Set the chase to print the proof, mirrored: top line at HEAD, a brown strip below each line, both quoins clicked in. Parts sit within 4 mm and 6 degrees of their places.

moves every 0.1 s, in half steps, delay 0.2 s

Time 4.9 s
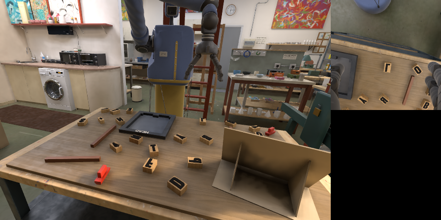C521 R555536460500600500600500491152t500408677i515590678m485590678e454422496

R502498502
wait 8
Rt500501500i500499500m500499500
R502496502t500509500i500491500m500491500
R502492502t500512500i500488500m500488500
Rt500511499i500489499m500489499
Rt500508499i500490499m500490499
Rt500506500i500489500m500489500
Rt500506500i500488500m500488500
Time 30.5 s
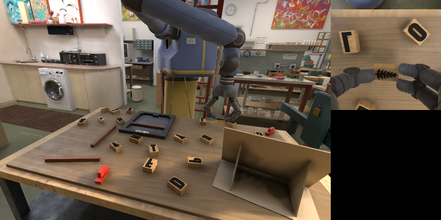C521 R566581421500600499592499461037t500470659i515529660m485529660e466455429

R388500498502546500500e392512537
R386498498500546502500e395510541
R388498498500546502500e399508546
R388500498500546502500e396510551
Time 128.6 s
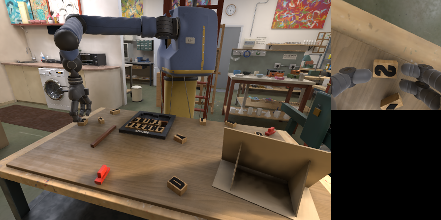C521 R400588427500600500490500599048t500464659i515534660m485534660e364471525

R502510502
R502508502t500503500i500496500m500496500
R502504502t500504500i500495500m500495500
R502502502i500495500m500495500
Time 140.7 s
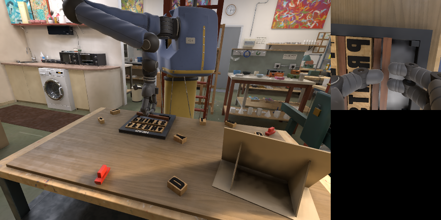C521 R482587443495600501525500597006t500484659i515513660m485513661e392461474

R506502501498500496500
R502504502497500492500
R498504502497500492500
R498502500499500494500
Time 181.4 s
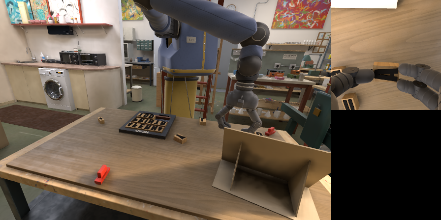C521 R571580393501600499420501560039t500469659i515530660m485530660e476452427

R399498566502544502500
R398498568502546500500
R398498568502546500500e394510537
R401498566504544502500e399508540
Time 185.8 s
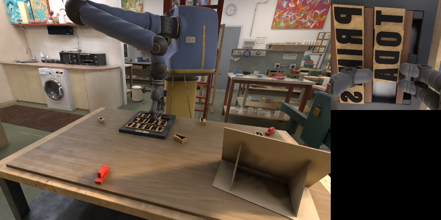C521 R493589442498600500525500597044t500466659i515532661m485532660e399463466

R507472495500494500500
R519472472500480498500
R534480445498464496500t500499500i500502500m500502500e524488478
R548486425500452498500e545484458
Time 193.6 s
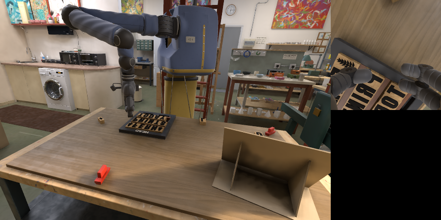C521 R452584437500600500470500595046t500465659i515534660m485534660e373466502

R396506497498466500500
R408506496500468500500e476518558
R424506496500474502500
R450506497500484502500
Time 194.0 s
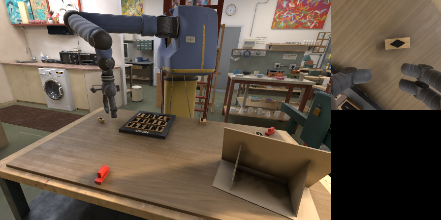C521 R429586436501600500447500585046t500465659i515534660m485534660e366469518

R476506499498492502500
R494504503498496502500
hold
R502496502
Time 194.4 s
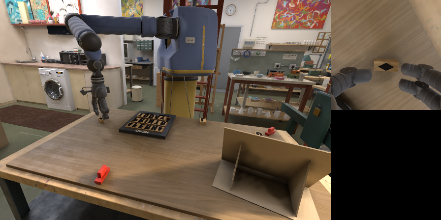C521 R422588436500600500440500580046t500465659i515534660m485534660e365470522

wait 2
R500502500
R500506500500498500500
R502508502
R502508504t500503500i500496500m500495500
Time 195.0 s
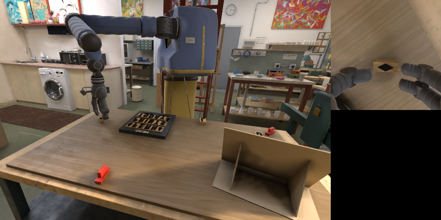C521 R422589435500600500440500580046t500465659i515534660m485534660e365470521

R502506504i500495500
R502502502i500495500m500495500
Ri500499500m500499500
Rt500504498i500498499m500498499
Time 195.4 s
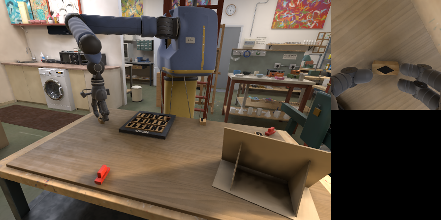C521 R422591435500600500439500579040t500467659i515530660m485530660e365470521

hold
R502496502m500498499
Rt500504499i500496499
R502496502t500504499m500498499
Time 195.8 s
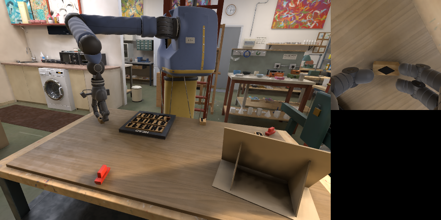C521 R422591435500600500439500579038t500469658i515531660m485528660e365470521

Rt500505498i500495498
Ri500494498m500498500
R502494502t500506498i500493497
R504484502i500492497m500498499
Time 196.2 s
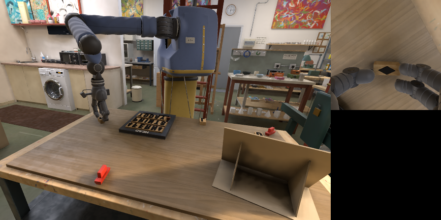C521 R422591435500600500439500579037t500470658i515531661m485526659e365470521

R512474503500502500500
R542470504500512500500t500507498i500491497m500497500
R574470504500522502500
R602470505500528502500t500508497i500489496m500497500
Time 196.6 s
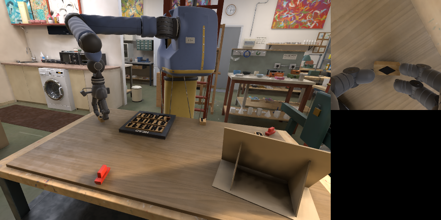C521 R424588435500600500441500580035t500470659i515531661m485524658e366470520

R618470504502534500500t500509497i500488496
R622472505502536498500t500509496m500498499
R622474505500534500500t500508497i500489497m500499500
R622482507500534500500t500506497i500490496m500501500
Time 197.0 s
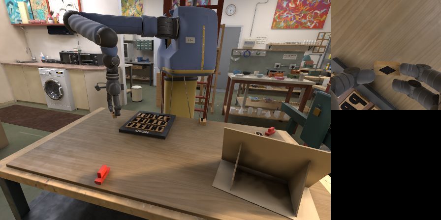C521 R446582436500600500461500592033t500471659i515532661m485521658e372468505

R620492507500536498500t500504498i500491497m500503501
R620498507500536498500t500503499i500492497
R622498507500536500500t500502499i500493497m500503501
R622500507500536500500
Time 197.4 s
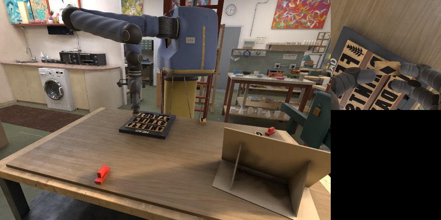C521 R473579437499600500487500599034t500471659i515532662m485522658e384468484

R620502507500534498500
R608504505500532498500i500493497
R590510505500526498500t500504498i500492497
R558512504500518500500t500505498m500499500
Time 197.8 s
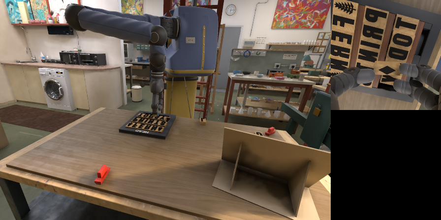C521 R499580437500600500513500599035t500470659i515531661m485524659e402471464

R530510505500510500500t500506498i500491497
R512506505m500498500
Re515414492
Ri500492497
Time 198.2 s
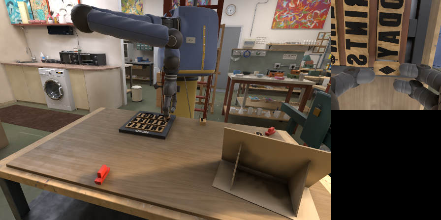C521 R510583438499600500525500597035t500470660i515531661m485523659e409473457

hold
Rt500505498m500501500
hold
Rt500504498i500493498
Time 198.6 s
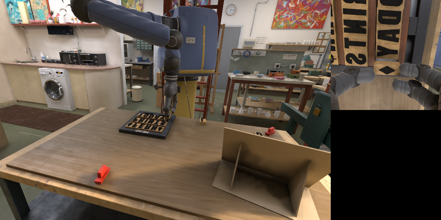C521 R511583438500600500525500597034t500470660i515531661m485522659e411461455

Rm500501500
R502498500
R502502500502502502500
R502506500
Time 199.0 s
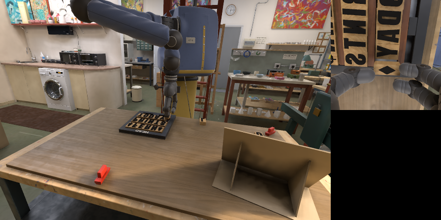C521 R510583438500600500525500597035t500470660i515531661m485523659e411462455

R502508500500500502500i500492497
R498508502
R495504506
R495504506t500505498
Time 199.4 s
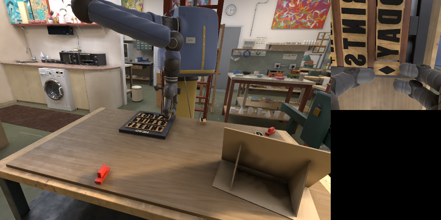C521 R510585437498600501526500597035t500470660i515531661m485524659e412463454

R500506504
R502510502
R502510502
R502508502
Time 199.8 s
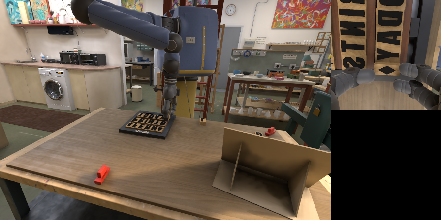C521 R509587438498600501526500597035t500470660i515531661m485524659e412464455

R502504502
R502502502t500502499i500496499
Rt500500501i500499500
Rt500498500i500502500m500502500
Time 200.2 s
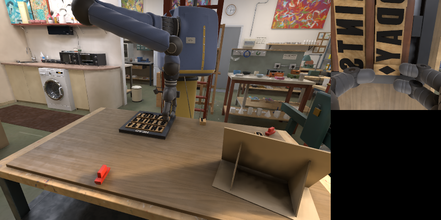C521 R509589437498600501526500597035t500470660i515531661m485524659e412465454

Rt500497500i500503500m500503500
Rt500495500i500505501m500505500
Ri500503500
Rt500497500i500499500m500502500
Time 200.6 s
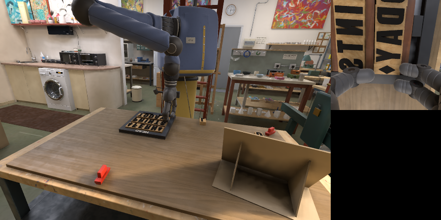C521 R509589437498600501526500597039t500468660i515533661m485526659e412465454

Ri500499500
Ri500499500
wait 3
R500486500500502500500
R497474494500504500500e489486509
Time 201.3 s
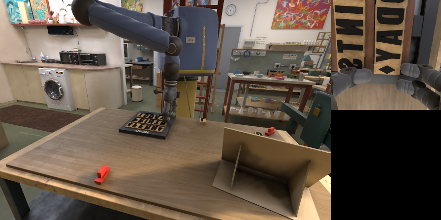C521 R509589437498600501526500597044t500465659i515534661m485529659e412465454

R483474468498514498500i500499499m500503500e480486518
R470480441498526498500t500503499i500497499m500497501e471494523
R458486419500534498500t500511499i500490499m500489501e474498521
R450492404500540500500i500487500e482496514
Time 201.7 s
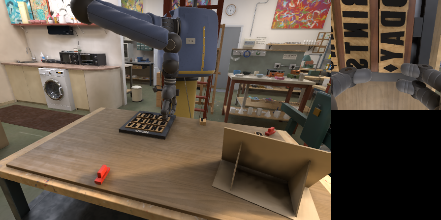C521 R506585432499600500533500594045t500465660i515533661m485530659e409462457

R448492398498542502500t500512500i500488500m500495500
R450492398498544502500t500507500i500495500m500497500
R450494400498544502500t500496499i500499499m500498499
R448492400498542502500t500499497i500496498m500495498
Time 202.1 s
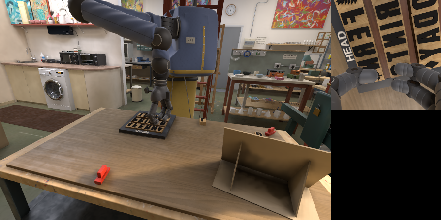C521 R495584411500600501560499580020t500477659i515521660m485520660e407462459

R448492400498542502500t500499500i500499500m500499500e515502488
R450494400498544502500t500505499i500497499m500498499e522500482
R450494398496542502500t500503501i500500501m500502501e524506480
R448494398496542502500t500503499i500498499m500499499e529506477
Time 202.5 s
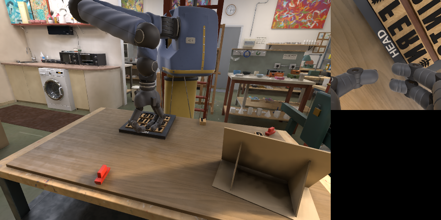C521 R483583388500600501583499556019t500477658i515518659m485517659e410462457

R450494400498542502500t500501501i500501501m500502501
R450496398498542502500
R450498398498544502500
R450498402496542502500e563506458
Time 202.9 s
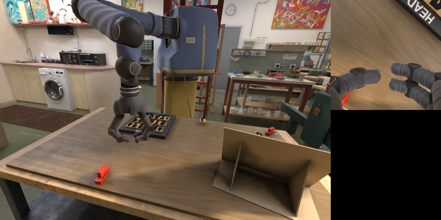C521 R472582365500600501597499526015t500480658i515518660m485517660e417463451

R455500411496538502500e569498459
R464502424496532502500
R477506451498520504500
R490502477498510504500
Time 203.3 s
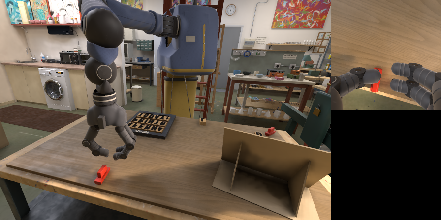C521 R461583344501600501600499495016t500480659i515518660m485518660e430464443

R498502496498504502500
hold
hold
hold
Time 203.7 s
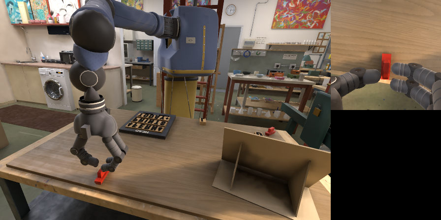C521 R458584338500600501599500488016t500480659i515519660m485518660e433465441

R502498502
hold
R502500504
R501504506500502500500
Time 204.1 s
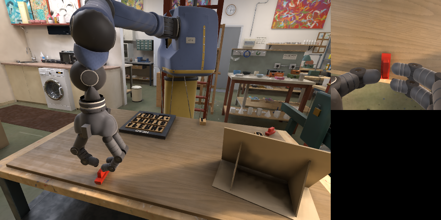C521 R458585338500600500599500488016t500480659i515519660m485518660e433466441

R501508508
R501508506
R502506504t500505500i500495500m500495500
R502502502
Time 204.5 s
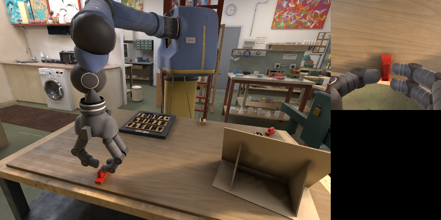C521 R458587339500600500599500487016t500480659i515519660m485518660e433467441

R502500502t500505500i500495500m500495500
Rt500504500i500495500m500495500
R502496504t500503500i500495500m500495500
Rt500500499i500499499m500499499
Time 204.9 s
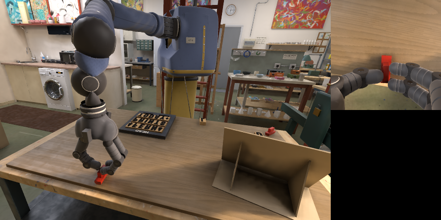C521 R458588339500600500599500487006t500485659i515514660m485514660e433467441

R502496504t500502497i500498498m500498498
hold
Rt500505498i500496499m500496499
hold
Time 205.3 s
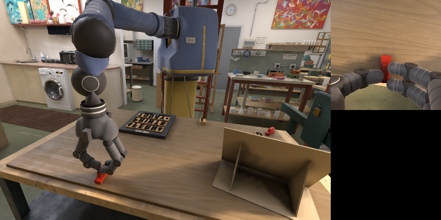C521 R458588339500600500599500487005t500485658i515512660m485512660e433467441

Ri500496498m500496498
Rt500506497i500495498m500495498
R501494506t500507496i500495497m500495497
R504478519500496500500
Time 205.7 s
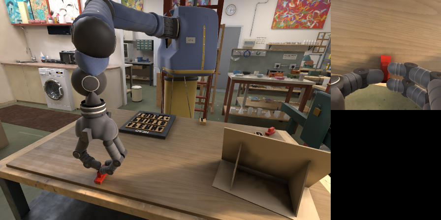C521 R458588339500600500599500487005t500485659i515512661m485512660e433467441

R508462537498488500500
R513462570498476500500t500508495i500494497m500494497
R517474602500466500500e431472545
R520480617502460500500t500509494i500493496m500493496e430476549
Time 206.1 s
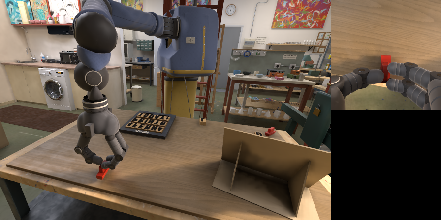C521 R459583344500600499600500494005t500485659i515512661m485512660e423463447

R524482619502458500500e434486549
R524484617502460498500
R524486619504460498500
R523486621504458498500
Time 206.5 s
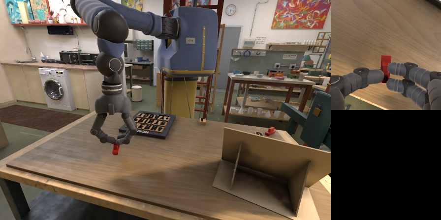C521 R464579369499600498597501524005t500485659i515512661m485512660e407458459

R523486621504458500500e453496545
R521488621502458500500e457494546
R524490619502460498500
R521496621504460498500
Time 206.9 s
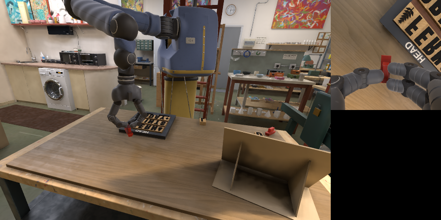C521 R468577395499600499585501553005t500485659i515512661m485512660e395456471

R523498621504458500500
R523500621504458500500e470506535
R523500621504458500500e472506533
R522500619502460498500e472508537
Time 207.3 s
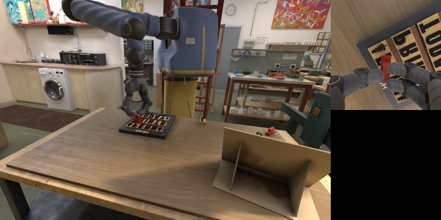C521 R473576421499600499564501577005t500485659i515512661m485512660e387458480

R522504617502460498500
R521506609502464500500
R517510590502470500500
R512512560504480500500
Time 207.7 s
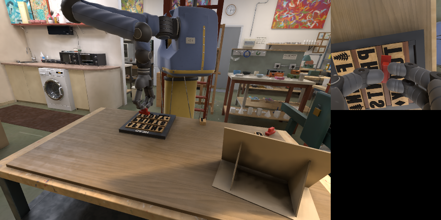C521 R478577447500600498538501592005t500485659i515512661m485512660e383460486

R507512531504488500500
R505506513
hold
hold
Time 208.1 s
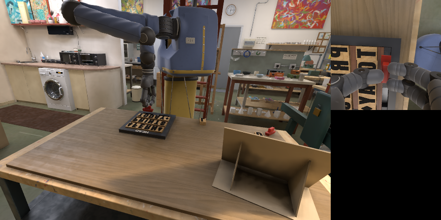C521 R480580458499600500525500597005t500485659i515512661m485512660e382462486

R502502504
R502510504
R502512502
R502510500
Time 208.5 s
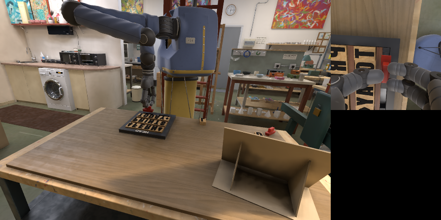C521 R480581458500600500525500597005t500485659i515512661m485512660e383462486

R502508502
R502508504
R502508502
R502508500
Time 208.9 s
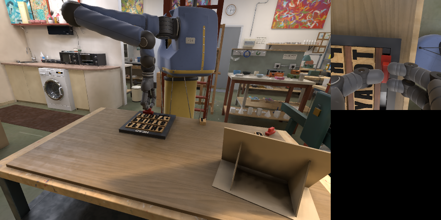C521 R480584458500600500525500597005t500485659i515512661m485512660e383463486

R502508500e498502504
R502506500e498500504
R502504502e498500504
R502500502
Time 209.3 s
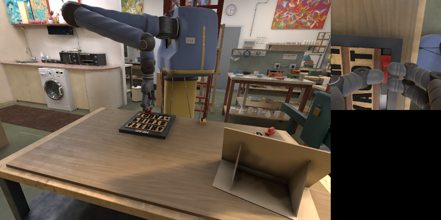C521 R480586458500600500525500597005t500485659i515512661m485512660e384463485

hold
hold
R502502502
R502506502
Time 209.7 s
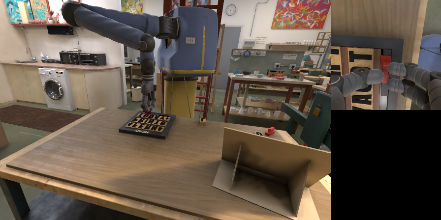C521 R480587458500600500525500597005t500485659i515512661m485512661e384463485

R502508502
R502510502
hold
hold
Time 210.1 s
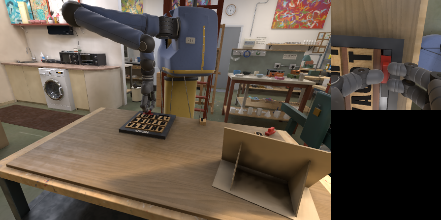C521 R480587458500600500525500597005t500485658i515512660m485512660e384464485

hold
R504502502
R504498502
R504496502
R504494502
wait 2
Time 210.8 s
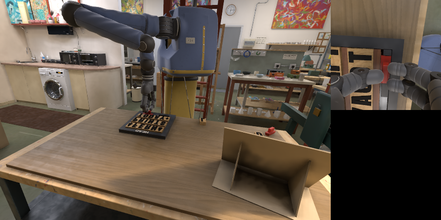C521 R480587457500600500525500597005t500485659i515512660m485512660e384464485

hold
R504496502t500505497i500496498m500496498
R504498502t500500499i500500499m500500499
Rt500498500i500502500m500502500
Rt500497500i500503500m500503500
R502498502t500497500i500505500m500505500
hold
Ri500502500m500502500
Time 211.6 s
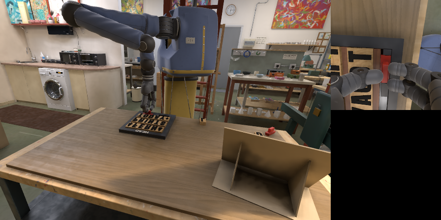C521 R480587458500600500525500597009t500483659i515514660m485514660e384464485

hold
R504494502
R516478498500498500500
R535464494500494500500
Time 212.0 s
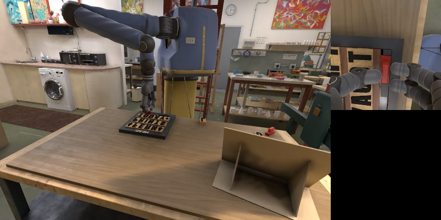C521 R480587458500600500525500597013t500481658i515517660m485517660e384464485

R568470485500490500500
R599484476500486500500t500499500i500502500m500502500e576476409
R614492470500484500500
R616496470500484500500
